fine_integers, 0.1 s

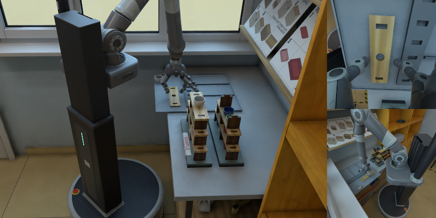R 418 -86 56, 0 0 -100, 74 -67 0, 58, tips 0 -41 176, 30 124 157, 0 39 178, -30 125 157. Base. Camera -738 -1117 1015, 59 57 -58, 70 -71 1
41785,-8632,5636,28723,12662,-14,5754,0,-4136,17586,3034,12441,15708,0,3948,17793,-3034,12475,15694,0,0,0

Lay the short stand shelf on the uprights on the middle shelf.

41692,-8618,5227,28723,12674,5,5771,0,-4159,17552,3034,12448,15701,0,3957,17795,-3034,12411,15681,4,-5,-1
